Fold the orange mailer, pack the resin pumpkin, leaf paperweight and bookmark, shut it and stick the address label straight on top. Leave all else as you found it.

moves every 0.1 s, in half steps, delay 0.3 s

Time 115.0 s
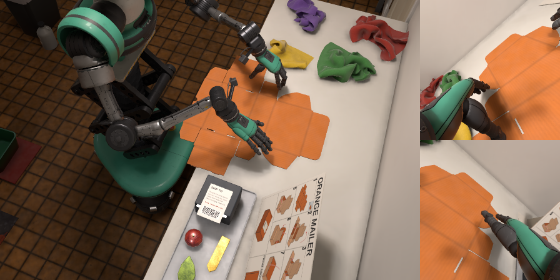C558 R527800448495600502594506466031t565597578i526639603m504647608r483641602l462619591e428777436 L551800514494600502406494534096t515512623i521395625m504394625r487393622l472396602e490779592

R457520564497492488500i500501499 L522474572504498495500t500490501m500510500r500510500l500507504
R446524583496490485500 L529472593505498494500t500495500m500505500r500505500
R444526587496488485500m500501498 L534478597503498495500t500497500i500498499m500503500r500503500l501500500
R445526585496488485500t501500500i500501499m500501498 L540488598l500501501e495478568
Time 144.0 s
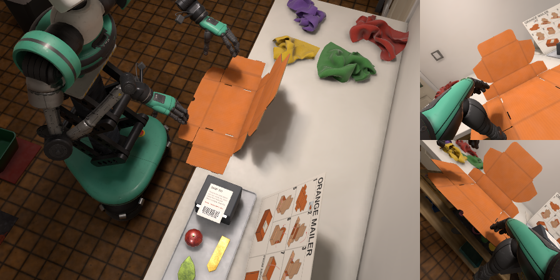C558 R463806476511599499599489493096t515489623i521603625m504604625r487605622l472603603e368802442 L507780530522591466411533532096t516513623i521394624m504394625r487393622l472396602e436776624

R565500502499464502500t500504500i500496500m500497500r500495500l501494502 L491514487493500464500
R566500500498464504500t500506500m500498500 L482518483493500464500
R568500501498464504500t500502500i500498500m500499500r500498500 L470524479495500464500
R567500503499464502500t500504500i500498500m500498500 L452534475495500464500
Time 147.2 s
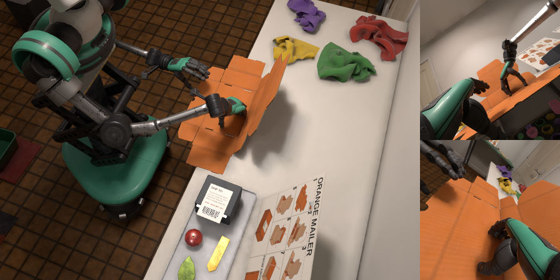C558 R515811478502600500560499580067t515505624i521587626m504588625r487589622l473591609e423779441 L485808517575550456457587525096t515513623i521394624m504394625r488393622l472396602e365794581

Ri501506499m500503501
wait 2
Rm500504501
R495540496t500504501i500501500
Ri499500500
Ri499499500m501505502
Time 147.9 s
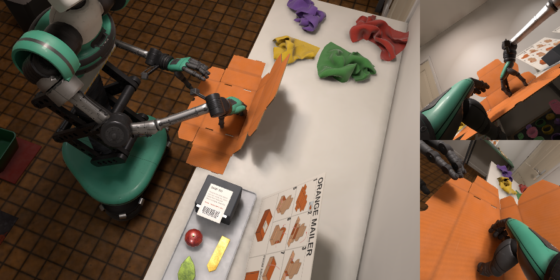C558 R516811478502600499560499580070t515504624i522592625m504587625r487589622l473591609e423779441 L485808517575550456457587525096t515513623i521394624m504394625r488393622l472396602e365794581

Ri499498500
Ri499497501m500501501
Rt500508500i500494501m500499501
Rt501513500i500492501m500498501
Rt501516499i500491500m500497500
Rt501515499
Rt501513500
Rm500498501
Rt501510501i500493501m500499501
Rt500508501i500494501m500500501
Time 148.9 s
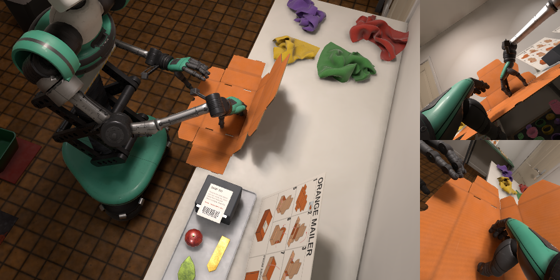C558 R516811478502600499560499580070t515504624i521591625m504587624r487589622l473591609e423778441 L485808517575550456457587525096t515513623i521394624m504394625r488393622l472396602e365794581

Rt500506501i500495501
Rt500506500
R495538496497500505500t501509500i500494501 L516510494
R495536496497500507500t501512500i500492501m500499501 L536522490e532520497
R495534497t501511500i500492500 L551522486e549530499
Rt501509500i500493500 L556512484e554530499
R495534497495502506500t501506500i500494500m501500500 L541492488e541522506
Rt501505500 L520468494
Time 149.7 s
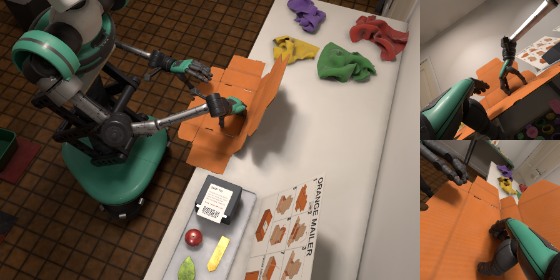C558 R516811478501600500560500580068t515506624i521591625m503587625r487589622l473591609e423778441 L489810516575550456457587525096t515513623i521394624m504394625r488393622l472396602e368795580

Rt501503500i500495501 L509452500503500504500
Rt501502500i500496501m500501501 L509446500507500508500
Rt501501500 L513452495510502516500t499498501
Rm500501501 L519466491513504524500t499496501
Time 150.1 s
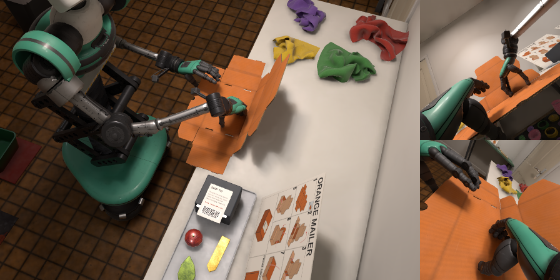C558 R516811478501600499561500580067t514507624i521591625m504586624r487589622l473591609e423779441 L496807514575550456457587525096t516514623i521394624m504394625r488393622l472396602e377800582

Rt501500500 L523476489518508528500t499494502
Ri501497500 L526484488519508531500t499492503
L526490488521510532500t499492503
L523496489521512530500t499493502
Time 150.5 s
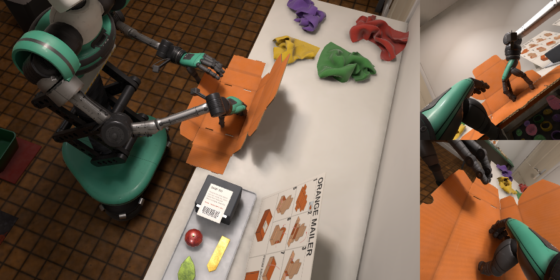C558 R516811478501600500560500580067t514507624i520591625m504586624r487589622l473591609e423779441 L498799513567562459447579532096t515517621i521394624m504394625r488393622l472396602e390801597

Rm500502501 L523500489522512528500
L523504489522512528500
L524504487522514528500t498496501
L524506487522514528500
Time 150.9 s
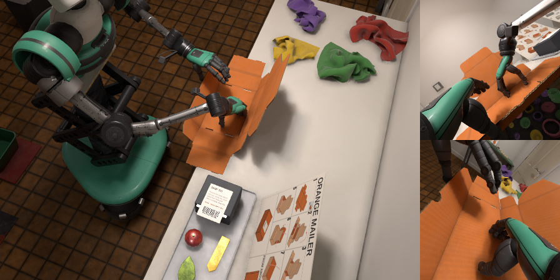C558 R516811478501600499561500580067t514506624i521590625m504586624r487589622l473591609e423779441 L501797511550579465436561547096t516512623i521394624m504394625r488393622l472396602e417796609

L523510489523514526500t497496501
L519516487524514524500
L517522488525516523500
L517526488527516523500t496496501
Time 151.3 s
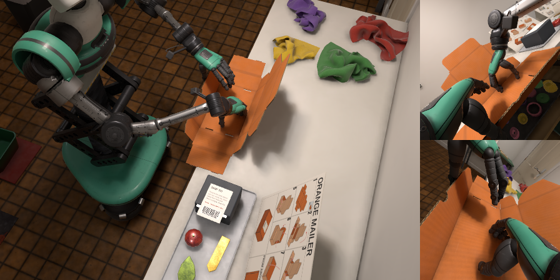C558 R516811478501600499561500580067t514507624i521591625m504586624r487589622l473591609e423779441 L504798509531592475431540560096t516512623i521394624m504394625r488393622l472396602e435790609

L517530488527514522500
L515530487526514521500
L515530487526514521500
L516526485526514521500
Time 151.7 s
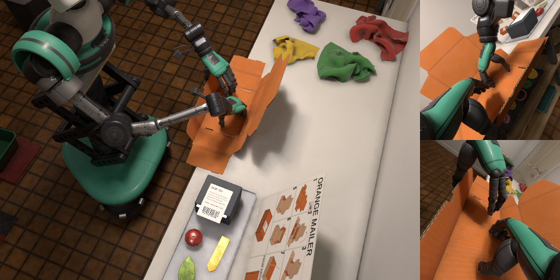C558 R516811478501600499561500579067t514507624i520591625m504586624r487589622l473591609e423779441 L505802507514599491433516572096t516513623i521394624m504394625r488393622l472396602e447786603

L514528489519512516500t498495501
L507534494509506509500
L503542499
L499546502t500497501
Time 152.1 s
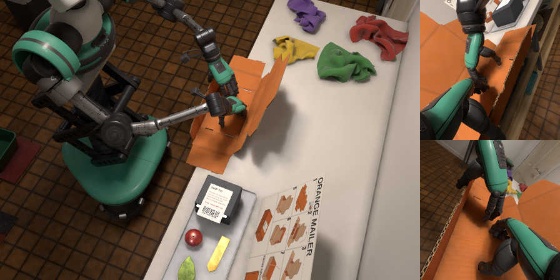C558 R516811478501600499561500580067t514507624i520591625m504586624r487589622l473591609e423779441 L506806506500600509439493579096t513512623i521394624m504394625r488393622l472396602e456783594

L502542501t501497501
hold
Lt501498500
hold
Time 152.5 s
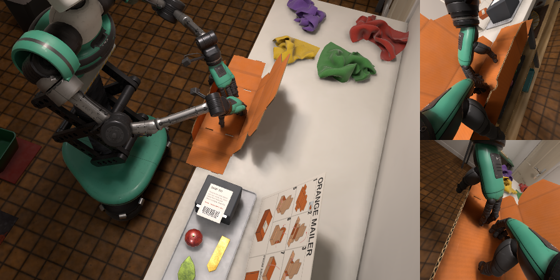C558 R515811478502600499561500579067t514507624i520591625m503587624r487589622l473591609e423779441 L506810506500600510440492580096t513510623i521394624m504394624r488393622l472396602e456784593

Lt501499500m501499502
Lt501497500
L504534502t500497501m501499503
Lt500497501
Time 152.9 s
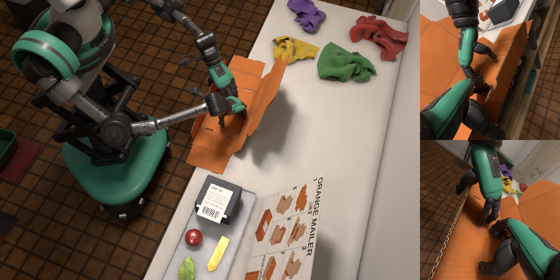C558 R515811478502600499561500579067t514507624i520591625m503587624r487589622l473591609e423779441 L506810506502600508440495580096t515508624i521394624m503395624r488393622l472396602e455784594

Lt499499501m502498503
Lt499500500
hold
Lt499500499m501498502
Lt499499500m501497502
hold
